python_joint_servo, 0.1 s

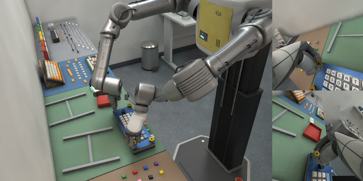R joints 90 21 -127 65 -74 79 -18, 594 -151 72, 0 0 -100, -29 -96 0, 17, tips 16 33 134, 25 65 135, 6 67 135, -11 47 60. L joints 79 35 -114 110 45 -83 151, 597 134 72, 0 0 -100, -73 -69 0, 16, tips 16 -32 134, 26 -65 136, 6 -65 136, -11 -47 60. Torso joints 844. Base. Camera 826 830 854, -29 -77 -57, -92 39 -7
right.servo_j([1.578, 0.358, -2.210, 1.129, -1.289, 1.371, -0.309])
right.gripper.move(0.017)
right.move_thumb(0.016, 0.033, 0.134)
right.move_index(0.025, 0.065, 0.135)
right.move_middle(0.006, 0.067, 0.135)
right.move_ring(-0.011, 0.047, 0.060)
left.servo_j([1.377, 0.618, -1.992, 1.912, 0.782, -1.446, 2.643])
left.gripper.move(0.016)
left.move_thumb(0.016, -0.032, 0.134)
left.move_index(0.026, -0.065, 0.136)
left.move_middle(0.006, -0.065, 0.136)
left.move_ring(-0.011, -0.047, 0.060)
torso.move(0.844)
base.move(0.000, 0.000, 0.000)

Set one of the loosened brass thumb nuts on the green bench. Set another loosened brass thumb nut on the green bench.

right.servo_j([1.544, 0.371, -2.174, 1.027, -1.157, 1.458, -0.196])
right.gripper.move(0.002)
right.move_thumb(0.015, 0.046, 0.130)
right.move_index(0.024, 0.058, 0.133)
right.move_middle(0.007, 0.062, 0.133)
left.servo_j([1.410, 0.677, -2.056, 1.968, 0.625, -1.319, 2.491])
left.gripper.move(0.001)
left.move_thumb(0.016, -0.047, 0.130)
left.move_index(0.024, -0.058, 0.133)
left.move_middle(0.006, -0.058, 0.133)
left.move_ring(-0.011, -0.047, 0.061)
torso.move(0.845)
